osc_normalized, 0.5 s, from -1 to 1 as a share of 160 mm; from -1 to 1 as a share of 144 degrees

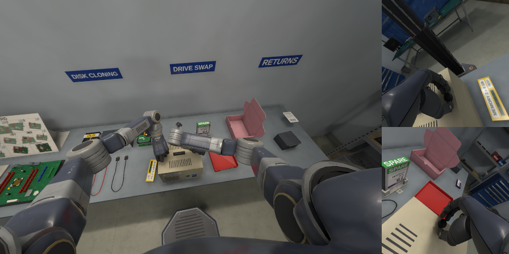R 447 -115 995, 0 0 -100, 6 -100 0, 24, tips 15 27 124, 24 66 125, 6 67 125, -10 40 66, -22 39 59. L 453 105 995, 0 0 -100, 99 12 0, 24, tips 15 -27 125, 24 -66 125, 7 -66 125, -10 -40 66, -21 -39 60. Base. Head -10 52. Camera 108 -13 1677, 60 -11 -79, -17 -98 0

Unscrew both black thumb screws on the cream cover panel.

[0.004, 0.003, 0.001, 0.000, 0.000, 0.000, 1.00, 0.020, 0.152, -0.065, -0.017, -0.068, -0.027, -0.008, -0.065, -0.032, 0.001, -0.001, -0.028, 0.006, 0.006, -0.021, 0.003, 0.001, -0.001, 0.000, 0.000, 0.000, 1.00, 0.018, -0.143, -0.066, -0.013, 0.047, -0.027, -0.007, 0.042, -0.031, 0.001, 0.001, -0.029, 0.005, -0.007, -0.028, 0.000, 0.000, 0.000, 0.000, 0.000]
